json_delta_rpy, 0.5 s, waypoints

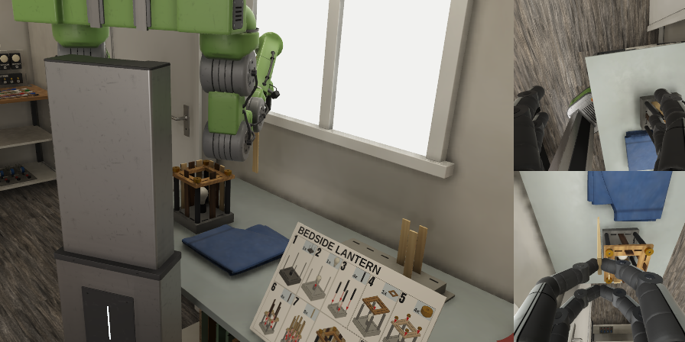R 550 -118 413, 14 21 -97, -84 54 0, 0, tips 18 -6 146, 18 8 146, -18 5 145, -18 -4 145. L 469 422 341, 0 -1 -100, 75 -66 0, 126, tips 18 74 147, 18 -74 147, -18 -74 147, -18 74 147. Base. Camera -1037 -604 826, 90 26 -34, 29 -95 4

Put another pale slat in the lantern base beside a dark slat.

{"right": {"position": {"x": -20.6, "y": 200.2, "z": -0.4}, "rotation": {"roll": 0.6, "pitch": 0.5, "yaw": 0.0}, "thumb": {"thumb_x": 0.1, "thumb_y": 25.2, "thumb_z": -15.8}, "index": {"index_x": 0.0, "index_y": -36.0, "index_z": -24.0}, "middle": {"middle_x": 0.0, "middle_y": -32.6, "middle_z": -23.3}, "ring": {"ring_x": 0.0, "ring_y": 33.0, "ring_z": -23.0}}, "left": {"position": {"x": 0.3, "y": 0.4, "z": -0.3}}}
